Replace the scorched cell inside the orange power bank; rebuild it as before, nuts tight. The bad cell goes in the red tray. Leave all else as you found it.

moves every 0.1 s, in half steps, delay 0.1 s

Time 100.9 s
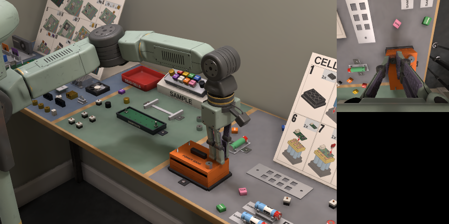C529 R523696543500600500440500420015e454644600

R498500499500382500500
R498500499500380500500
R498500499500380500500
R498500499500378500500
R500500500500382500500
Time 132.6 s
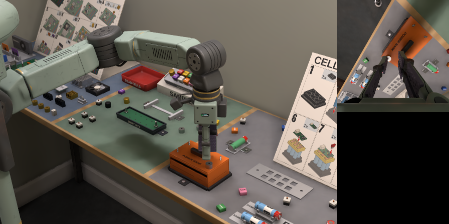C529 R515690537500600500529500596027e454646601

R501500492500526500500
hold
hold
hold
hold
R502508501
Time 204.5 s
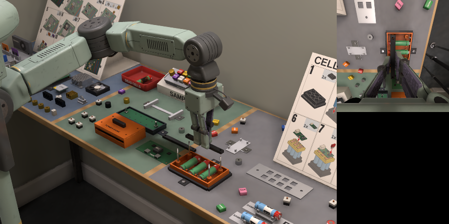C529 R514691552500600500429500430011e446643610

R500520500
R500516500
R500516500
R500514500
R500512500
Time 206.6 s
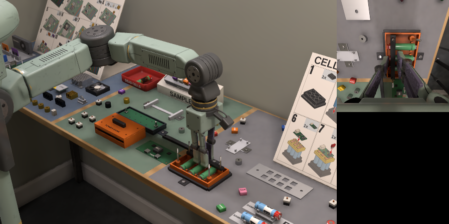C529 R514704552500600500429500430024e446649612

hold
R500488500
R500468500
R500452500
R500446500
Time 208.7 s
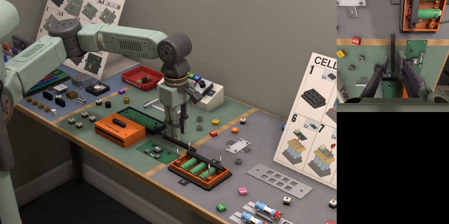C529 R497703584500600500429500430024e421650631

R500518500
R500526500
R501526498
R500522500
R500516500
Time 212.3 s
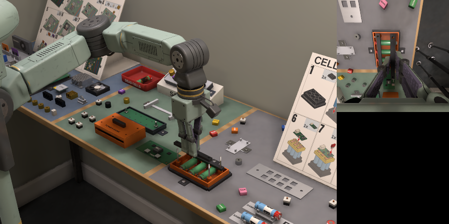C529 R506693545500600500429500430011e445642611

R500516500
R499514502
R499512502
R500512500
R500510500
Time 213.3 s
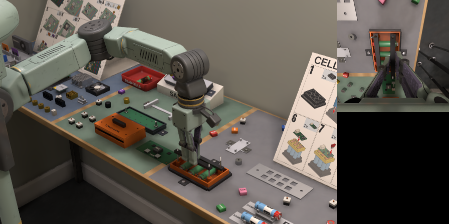C529 R506699545500600500429500430011e445645612

R500532500
R499524502
R500514500
hold
hold
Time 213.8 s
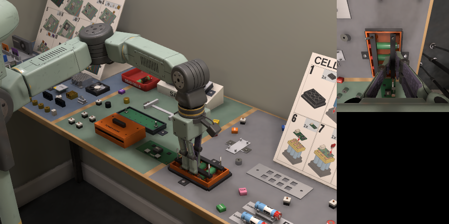C529 R506704545500600500429500430011e445647612

R500502500500500500512
hold
hold
hold
R500496500
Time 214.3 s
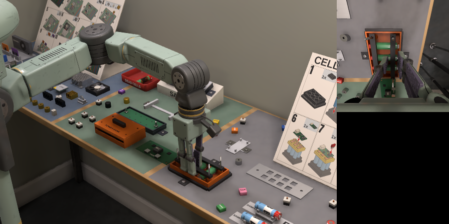C529 R506704545500600500429500430024e445648612

R500478500
R500458500
R500446500
R499446504500500500509
R486460520
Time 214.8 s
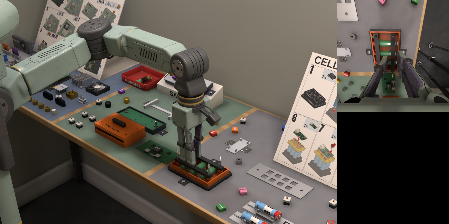C529 R506694545500600500429500430024e445642611

R469480541
R451494564e445504551
R439504579e427512564
R438518581e421520563
R442530576
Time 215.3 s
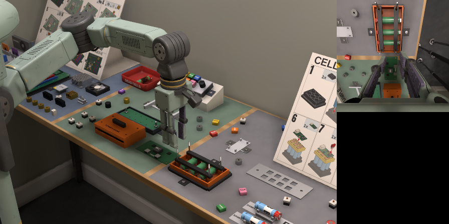C529 R493693562501600500429500430033e428643625

R449538564
R462538547
R474532533
R483522521
R492510510
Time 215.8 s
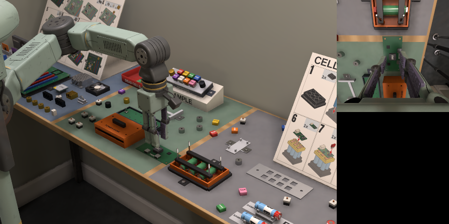C529 R483701574500600500429500430033e415649634

hold
hold
hold
R502508501
R502518501
R502528501
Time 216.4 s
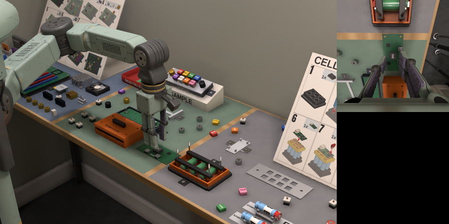C529 R483704575500600500429500430033e415650634

R500530500
R498522499
hold
R500500500
R500500500500498500477
hold
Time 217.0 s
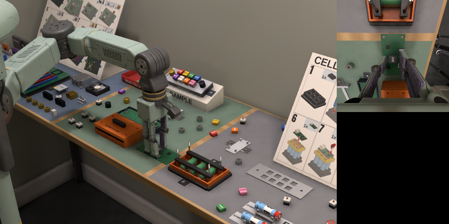C529 R483708575500600500429500430033e415652634

hold
hold
hold
hold
hold
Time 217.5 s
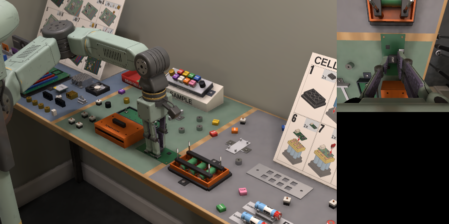C529 R483708575500600500430500429021e415652634

hold
R500486500
R502470501
R506454496
R511444489
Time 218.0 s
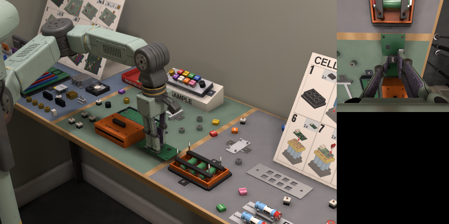C529 R483702574500600500430500429021e415649634

R521432478
R535432466
R553456448502502501500e568478458
R566488436
R572502432
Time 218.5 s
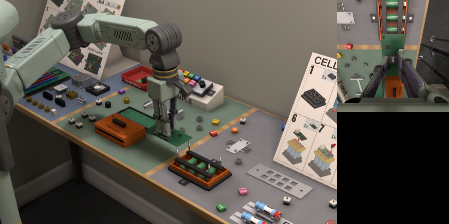C529 R495689563499600501429500430021e430642624

R569502435
R557500443
R546500456
R531500471
R519502484
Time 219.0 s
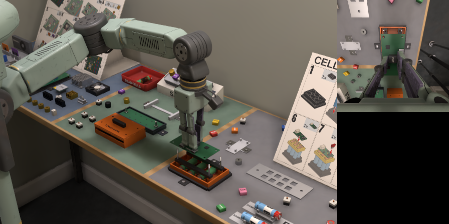C529 R509689550499600501429500430021e444640611

R509502493
hold
hold
hold
R499508502
R500516500
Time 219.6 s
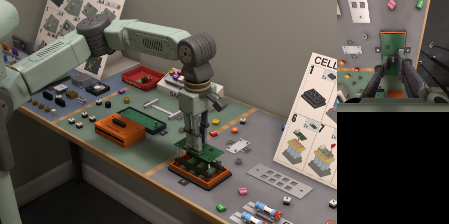C529 R510690549500600501429500430021e445641610

R500520500498500499500
R498516499
R500514500
R500514500
R500512500
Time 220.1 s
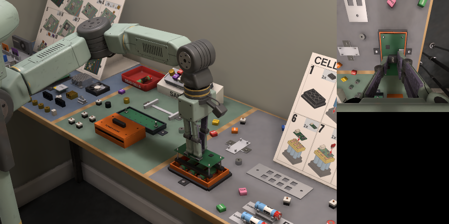C529 R510694549500600500429500430021e445643611

R500508500
R500504500
R500502500
hold
hold
R500510500
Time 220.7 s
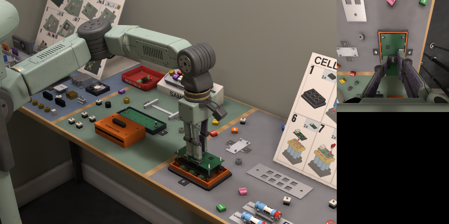C529 R510696549500600500429500430021e445644611

R500522500
R500522500
R500516500
R500510500
hold
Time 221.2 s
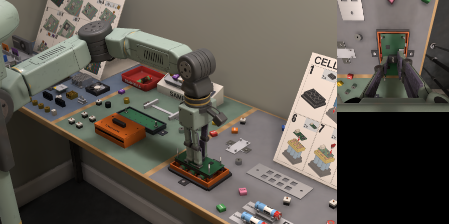C529 R510700549500600500429500430021e445646612

hold
R500502500500500500511
hold
hold
hold
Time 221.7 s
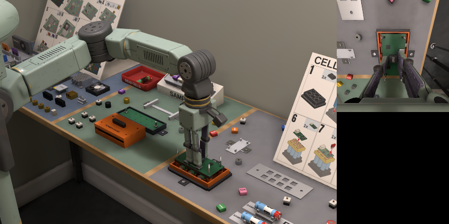C529 R510700549500600500429500430031e445646612

hold
hold
R498494499
R498482499
R500468500
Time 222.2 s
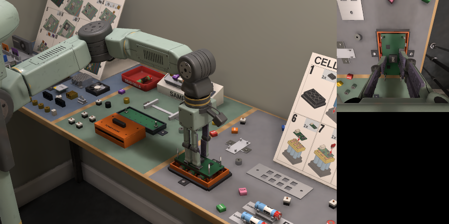C529 R510698549500600500429500430033e445645612

R501462498
R491466507500500500495
R474474526
R454482546
R435492560
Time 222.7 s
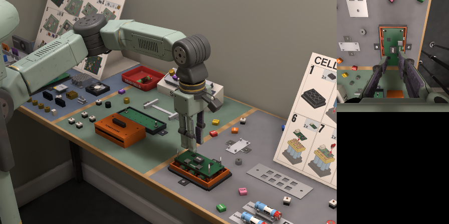C529 R504690554500600500429500430028e439641616

R425498569e423510564
R423500570
R421500574
R421500574
R419502573
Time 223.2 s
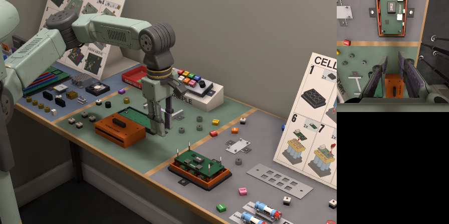C529 R483690574501600500429501430028e415643633

R419504573e393496537
R424508573e391482526
R424510573
R429508566
R439506556
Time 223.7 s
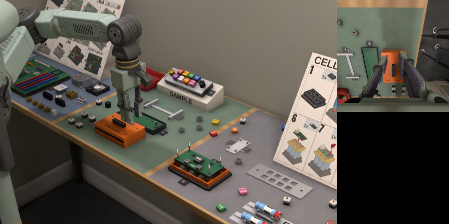C529 R462692593501600500429500430028e386643640

R455506542
R469504529501500503500
R483502517
hold
hold
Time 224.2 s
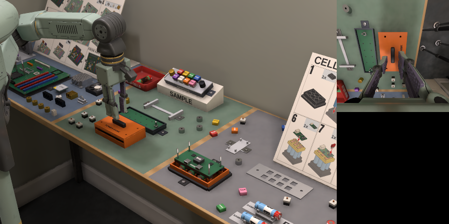C529 R455693600500600500429500430028e375645641

hold
R500510500
R500520500
R500528500
R500532500
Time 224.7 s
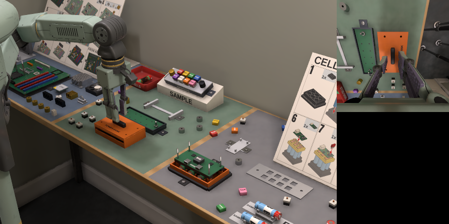C529 R455696600500600500429500430028e375647641

R500530500
R500520500
hold
R500502500
R500500500500500500473
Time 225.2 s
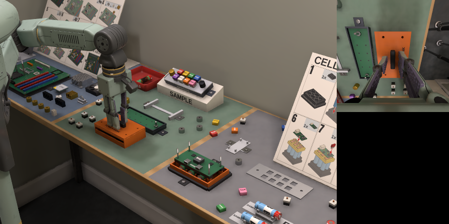C529 R455701600500600500429500430028e375649641

hold
hold
hold
hold
hold
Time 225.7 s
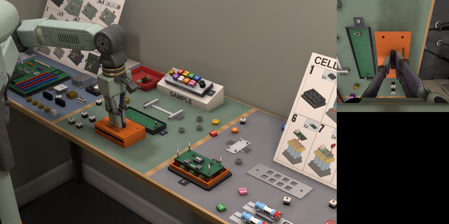C529 R455701600500600500429500430012e375649641

hold
hold
R500486500
R503472499
R511460489
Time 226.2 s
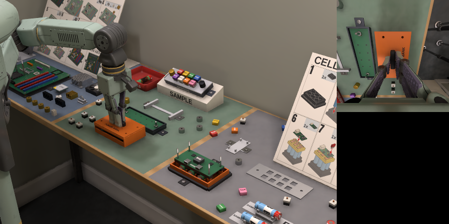C529 R455698600500600500429500430011e375648641

R523454479
R543454463
R557458447
R566460438
R569462435
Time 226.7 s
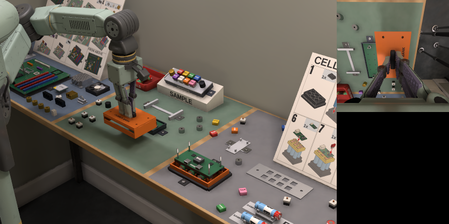C529 R467686589499600500429500430011e393638638

R570468433e595476471
R568476437
R571486434
R574496433
R574502433
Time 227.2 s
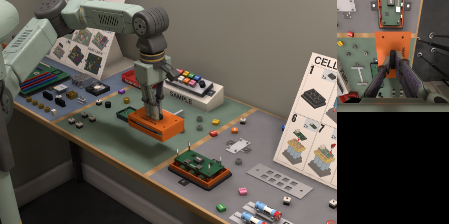C529 R487681570499600500429499430011e419632628

R574506433
R571506434
R568506437
R555504449
R543502461
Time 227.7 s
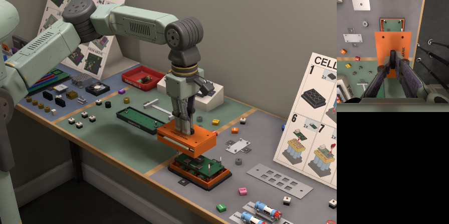C529 R505682553499600500429499430011e439632613

R530502473
R520502482
hold
R503500499
hold
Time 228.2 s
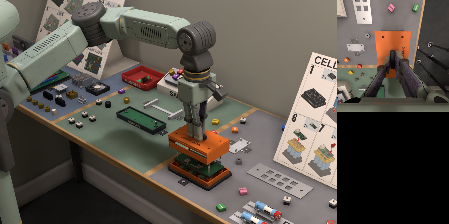C529 R510682549500600500429500430011e443632609

hold
R500508500
R500516500
R500524500
R500528500
R500524500
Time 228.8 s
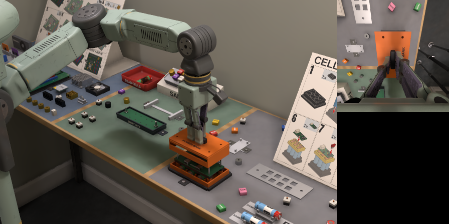C529 R510687549500600500429500430011e444634610

R500518500
R500514500
R500514500
R500512500
R498508499
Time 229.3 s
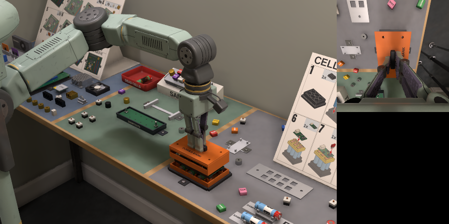C529 R510691549500600500429500430011e444636610

R498504499
hold
hold
hold
R500510500
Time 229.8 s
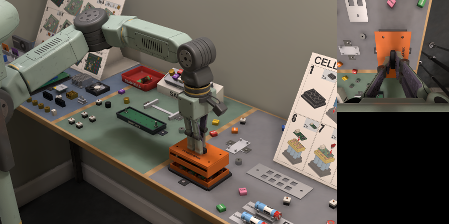C529 R510692549500600500429500430011e444636610

R500520500
R500520500
R500514500
R500508500
hold
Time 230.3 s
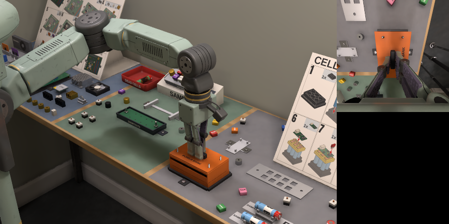C529 R510696549500600500429500430011e444638611

hold
R500502500500500500515
hold
hold
hold
hold
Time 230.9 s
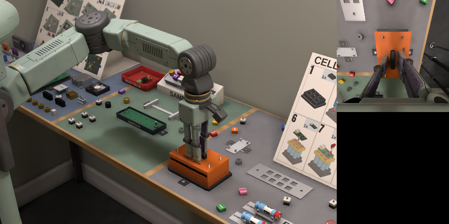C529 R510697549500600500429500430027e444638611

hold
R502488501
R500470500
R509464504500484500500
R530474510500454500500
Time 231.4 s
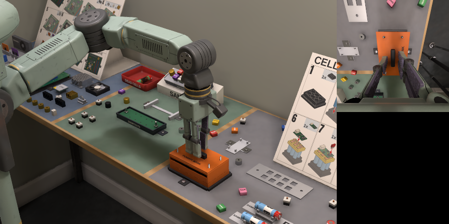C529 R510692549500600500433500426027e444636610

R554488517500432500500
R577498524500424500500
R582512526500424500500
R575530523501424498500
R561542520501424498500
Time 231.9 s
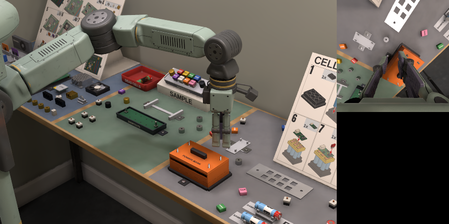C529 R529693555499600499495499400027e451636601

R542546514501426498500
R529540509501434498500
R517528505501448498500
R508514501501468498500
R504506501500486500500
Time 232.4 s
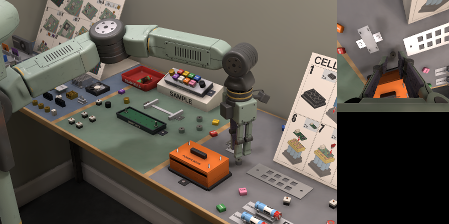C529 R536702557500600500546500411027e455640597

R499502502500496500500
R500500500
hold
R500504500
R498514499
